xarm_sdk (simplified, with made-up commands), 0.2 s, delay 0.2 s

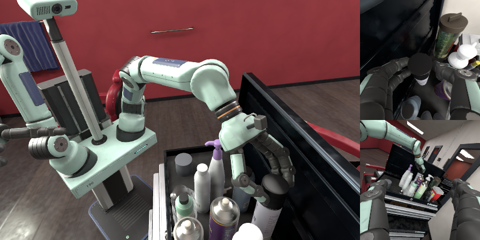R 396 -265 1387, 80 60 -7, 57 -71 41, 152, tips 0 -92 177, 15 90 178, -15 90 178. L 883 49 1301, 73 -15 -67, -21 -98 -1, 47, tips 0 37 176, 15 -32 178, -15 -34 178. Camera 926 -263 1682, -58 57 -58, 73 68 -7
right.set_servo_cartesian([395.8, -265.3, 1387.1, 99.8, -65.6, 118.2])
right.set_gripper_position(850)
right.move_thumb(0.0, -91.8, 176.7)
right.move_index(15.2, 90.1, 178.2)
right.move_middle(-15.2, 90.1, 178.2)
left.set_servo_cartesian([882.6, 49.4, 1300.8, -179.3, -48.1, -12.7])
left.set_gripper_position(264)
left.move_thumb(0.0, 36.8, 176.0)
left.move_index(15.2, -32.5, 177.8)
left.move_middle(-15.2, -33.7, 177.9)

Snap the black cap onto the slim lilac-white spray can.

right.set_servo_cartesian([395.5, -265.3, 1387.1, 99.7, -65.6, 118.2])
left.set_servo_cartesian([882.8, 49.2, 1294.7, -179.3, -48.1, -12.7])
left.set_gripper_position(181)
left.move_thumb(0.0, 30.8, 175.0)
left.move_index(15.2, -28.5, 176.8)
left.move_middle(-15.2, -28.7, 176.9)
